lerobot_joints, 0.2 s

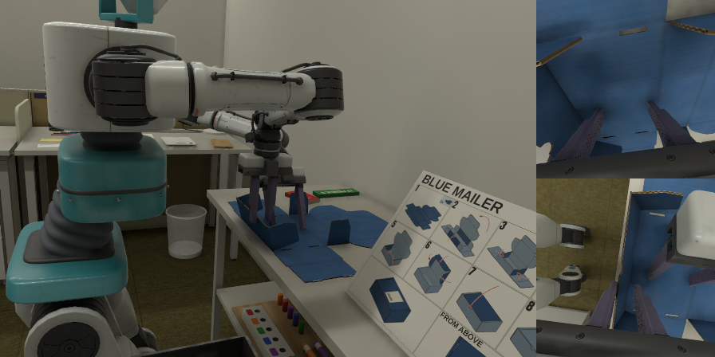R joints 92 4 -106 91 -87 74 -4, 399 41 68, -1 0 -100, 100 -1 -1, 31. L joints 65 35 -82 85 92 -62 -48, 498 69 19, 0 -48 -88, 100 -1 0, 81. Torso joints 356. Base. Camera -11 -870 447, 41 87 -27, 91 -40 8
{"right_j1.pos": 92.5, "right_j2.pos": 4.4, "right_j3.pos": -106.3, "right_j4.pos": 90.7, "right_j5.pos": -87.0, "right_j6.pos": 73.8, "right_j7.pos": -4.1, "right_grip.pos": 24, "left_j1.pos": 65.4, "left_j2.pos": 35.3, "left_j3.pos": -81.6, "left_j4.pos": 84.7, "left_j5.pos": 91.7, "left_j6.pos": -61.6, "left_j7.pos": -48.3, "left_grip.pos": 64, "t1.pos": 355.9, "forward.pos": 0.0, "left.pos": 0.0, "turn_left.pos": 0.0}

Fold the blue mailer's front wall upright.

{"right_j1.pos": 92.5, "right_j2.pos": 4.3, "right_j3.pos": -106.5, "right_j4.pos": 90.4, "right_j5.pos": -87.3, "right_j6.pos": 73.8, "right_j7.pos": -4.0, "right_grip.pos": 0, "left_j1.pos": 64.8, "left_j2.pos": 35.2, "left_j3.pos": -82.2, "left_j4.pos": 84.7, "left_j5.pos": 91.0, "left_j6.pos": -61.0, "left_j7.pos": -48.2, "left_grip.pos": 64, "t1.pos": 355.3, "forward.pos": 0.0, "left.pos": 0.0, "turn_left.pos": 0.0}
